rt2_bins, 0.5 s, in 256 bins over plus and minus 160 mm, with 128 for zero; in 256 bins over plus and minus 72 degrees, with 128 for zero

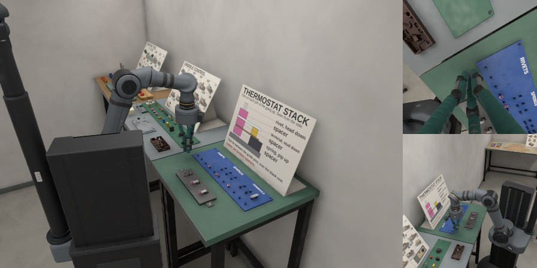R 298 -285 48, -1 2 -100, 51 -86 -3, 10. Base. Camera -784 -145 713, 86 -16 -48, -19 -98 -1

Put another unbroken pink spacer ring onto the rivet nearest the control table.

0 43 146 134 143 121 188 255 128 128 128
